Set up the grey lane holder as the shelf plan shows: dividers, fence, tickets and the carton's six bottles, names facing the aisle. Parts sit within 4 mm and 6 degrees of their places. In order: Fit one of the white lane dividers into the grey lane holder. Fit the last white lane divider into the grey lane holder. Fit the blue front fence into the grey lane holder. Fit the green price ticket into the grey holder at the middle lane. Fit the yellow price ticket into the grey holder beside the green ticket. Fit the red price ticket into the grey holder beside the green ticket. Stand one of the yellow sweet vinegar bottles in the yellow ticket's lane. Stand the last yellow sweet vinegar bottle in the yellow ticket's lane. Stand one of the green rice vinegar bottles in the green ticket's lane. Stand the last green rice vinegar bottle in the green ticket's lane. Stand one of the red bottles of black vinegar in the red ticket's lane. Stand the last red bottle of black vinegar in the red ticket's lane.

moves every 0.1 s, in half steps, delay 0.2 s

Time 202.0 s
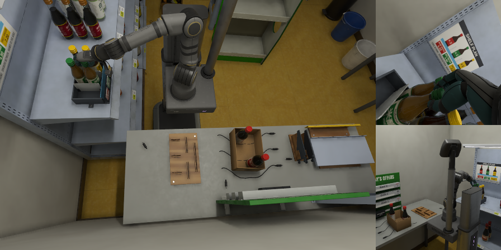C569 R406695391466592521406466495022t512521605i517555605m502557607e519651413

hold
hold
R499498498
R499496498500498500500
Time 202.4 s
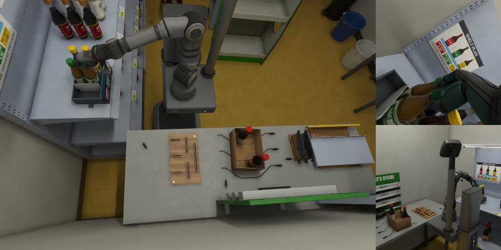C569 R406695391466592521406466496022t512521605i517555605m502557607e521650408

R500494500500494500500
R502492499501490502500
R503490501503482501500
R503488501503476501500
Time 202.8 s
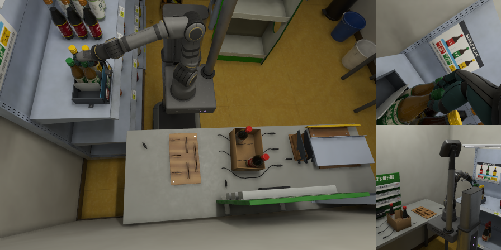C569 R406695391465592520406466492022t512521605i517555605m502557607e521650409

R503488501502468499500
R503488501502464499500
R504490503502460499500
R504488503500460500500
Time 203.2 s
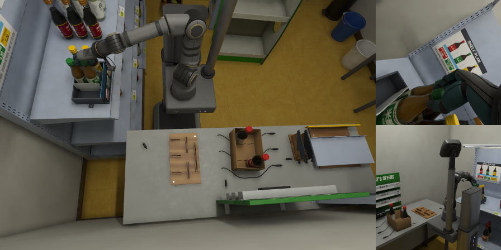C569 R406694392462591514409466475022t512521605i517555605m502557607e522652415

R504492503502462499500
R503494501502466499500
R502498499503474501500
R501498497500482500500
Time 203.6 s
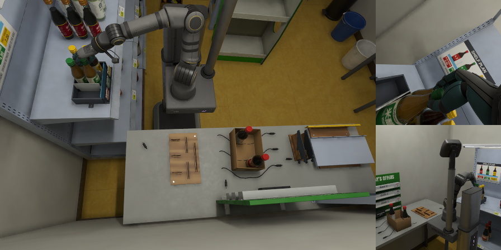C569 R406693392460591507416467456022t512521605i517555605m502557607e521656427

R502498499500490500500
hold
hold
hold
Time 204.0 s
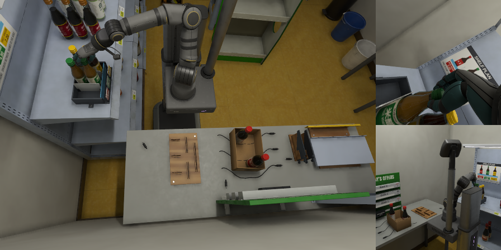C569 R407693392460592504419467451022t512521605i517555605m502557607e519659432

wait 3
R501498497503500501500
hold
R502500499504500500500
R502502499
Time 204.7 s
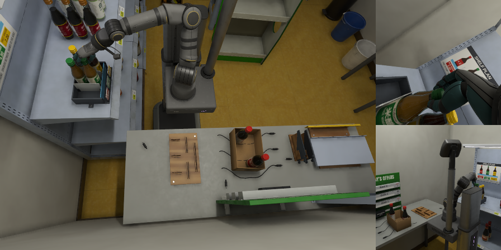C569 R407693392460591505419467451022t512521605i517555605m502557607e519659432

R502502499504500500500
R502502499
hold
R502498499502500499500
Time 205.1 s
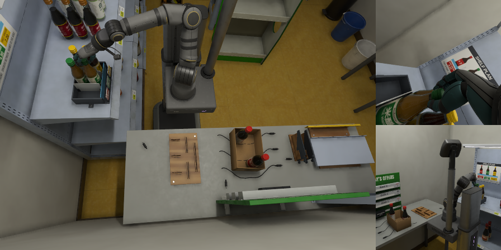C569 R407694393460591507419468450022t512521605i517555605m502557607e519658431

hold
hold
hold
hold
hold
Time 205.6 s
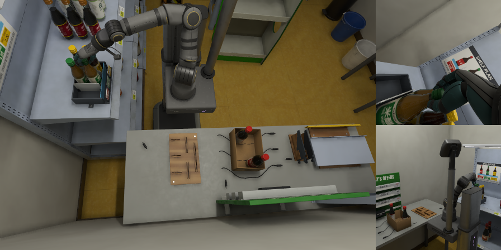C569 R407694393460591507419469450022t512521605i517555605m502557607e519658431

hold
R501498497
R501500497
R501502497
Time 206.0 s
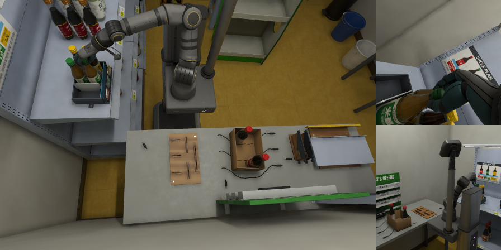C569 R407694393460591507419469450022t512521605i517555605m502557607e519658431

R502502499500502500500
R502502499
R502502499
R499502498
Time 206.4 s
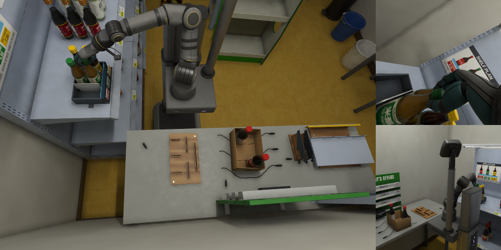C569 R407695393460591507419469451022t512521605i517555605m502557607e520658431

R499502498
hold
R501500497
hold
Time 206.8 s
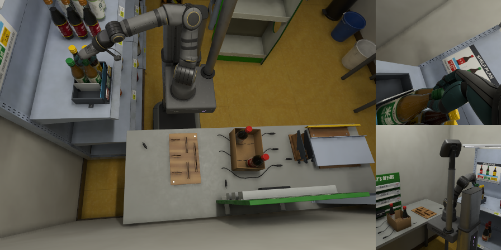C569 R407695393460591508419469451022t512521605i517555605m502557607e519658431

hold
R501500497
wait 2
Rt502487500i500511500m500512500
Rt504481499i499510500m500511500
Rt505481499i498510500m500511500
R499502498t501489499i499512499m500508500
Rt498501500i501506500m500502499
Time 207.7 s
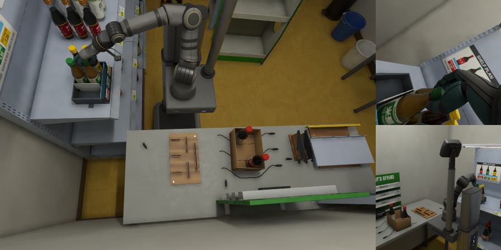C569 R407695393460591508419469451042t515510605i517563605m502566607e520658431

Rt497506500i502502500m501500498
Rt498507501i501498501
Rm501499499
hold
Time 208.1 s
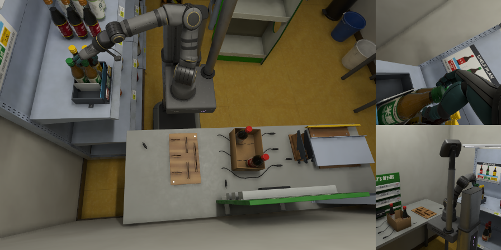C569 R407696393460591508419469451048t513508604i518570605m503569606e520658431

Rt500501500
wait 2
R501470497
R502442495500498500500
R508416480500490500500e501500502
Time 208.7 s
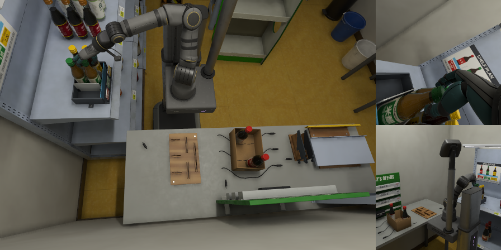C569 R407695393460591508419469451045t513511605i517569606m503569605e520658431

R520414459500480500500e501498497
R538440428500468500500e506496495
R555476399500458500500e509500500
R568502384498452501500e512502503
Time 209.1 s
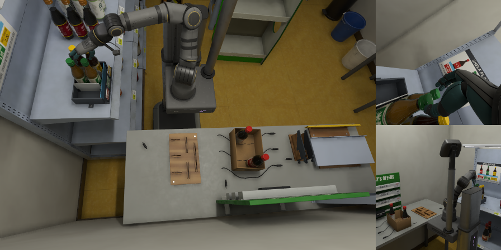C569 R410682388460591504423469444045t513511605i517569606m503569605e520658431

R574514379498450501500e512502503
R582518380498450501500e513500498
R584520381498450501500e512498497
R589520385497452499500e509498496
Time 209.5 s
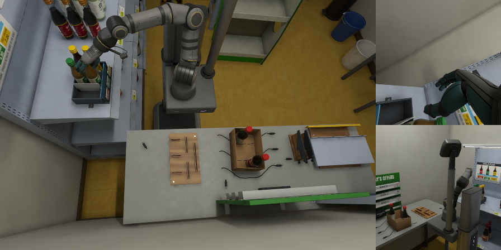C569 R420683371459591494439468427045t513511605i517569606m503569605e522658431

R592520388497452499500e504500498
R598520392499454498500e500500500
R602520394499454498500e497500499
R604518398499454498500e489500501
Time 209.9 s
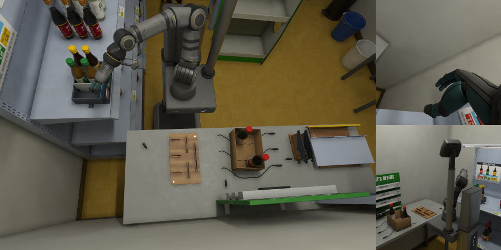C569 R436686350463591481464467413045t513511605i517569606m503569605e523658430

R606518402497454499500e481500503
R609518404497454499500e477500502
R613518409497454499500
R615518412499456498500
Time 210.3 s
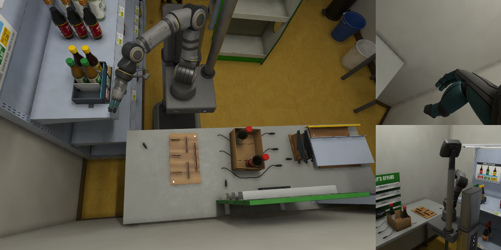C569 R454689334469591472487467407045t513511605i517569606m503569605e521657430

R618518418499456498500
R620516421499456498500
R623516424499456498500
R625516428499458498500
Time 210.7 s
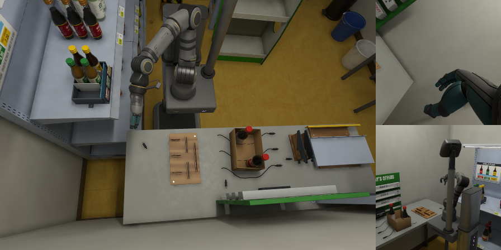C569 R474692320478591465511466407045t513511605i517569606m503569605e516657429

R627518431499458498500
R629518437498458496500
R631516440498456496500
R634516446499456498500
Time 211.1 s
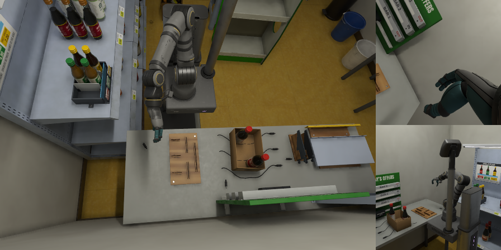C569 R492695309486591461530466411045t513511605i517569606m503569605e509656424

R636516449499458498500
R638516455499458498500
R638518459499458498500
R638516464499458498500e505486428
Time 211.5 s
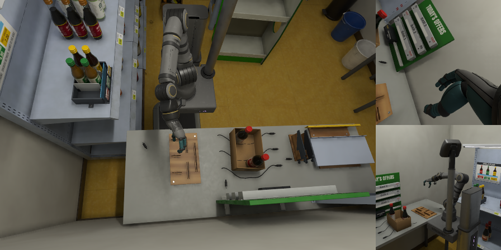C569 R518698299499591458553465422045t513511605i517569606m503569605e504653415

R640516467499458498500e519486426
R640516472499458498500e533486426
R642516477498458496500
R642516482498456496500
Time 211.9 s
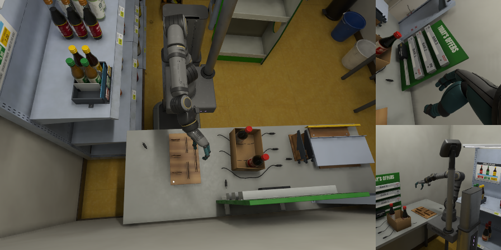C569 R541700294509591459569465437045t513511605i517569606m503569605e506651403

R642516486499456498500
R642516490499456498500
R643516497501458497500
R643516501501458497500
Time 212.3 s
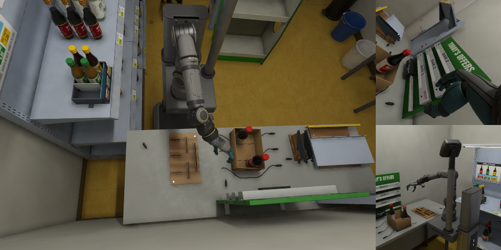C569 R562703291518591462581464454045t513511605i517569606m503569605e518650392

R644518508501456497500
R641520511501456497500
R639522516500456496500
R633530522500456496500
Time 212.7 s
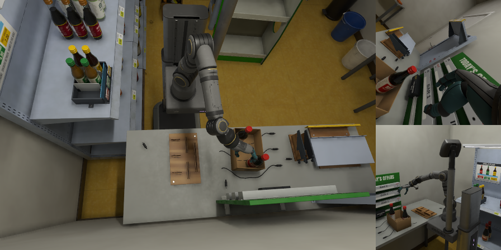C569 R587706292528591468590464475045t513511605i517569606m503569605e533653383

R621538523501460497500
R589550519501468497500
R557554512499476498500e545534469
R527540505499486498500
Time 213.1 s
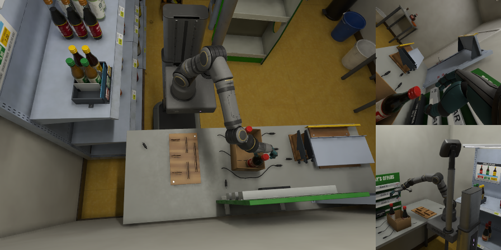C569 R611712296536591477593463499045t513511605i517569606m503569605e544659376

R511522504
hold
hold
hold
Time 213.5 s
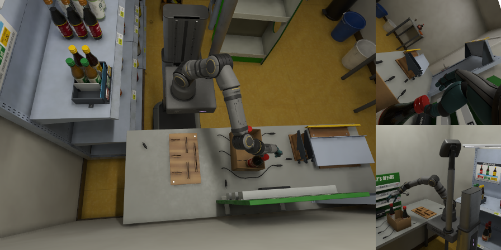C569 R615717297538590479592462505045t513511605i517569606m503569605e548662373

hold
hold
R496498500
hold
R496498500
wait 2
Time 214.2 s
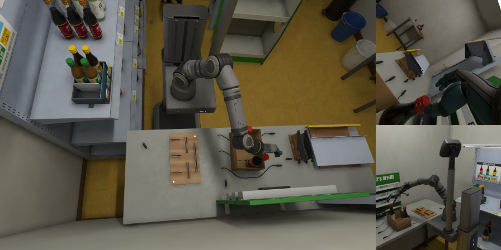C569 R614717297538590479592462505045t513511605i517569606m503569605e548662373

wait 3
R495512498
R492528497
R492542497
R495546498
R497540499
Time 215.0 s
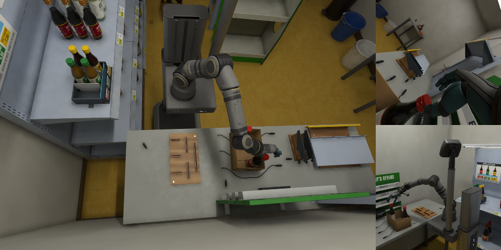C569 R613721297538590479592462505045t513511605i517569606m503569605e548662373

R497530499
R497518499
hold
hold
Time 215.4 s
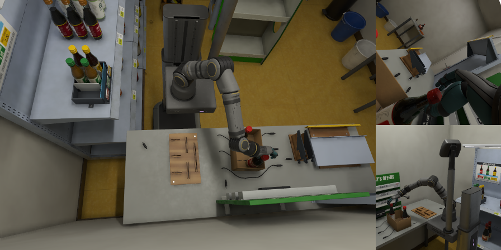C569 R613727297538590479592462505045t513511605i517569606m503569605e549664371

hold
Rt500508500i500494500m500494500
Rt500513500i501488500m500489500
Ri500488500m500489500
Ri500491500m500491500
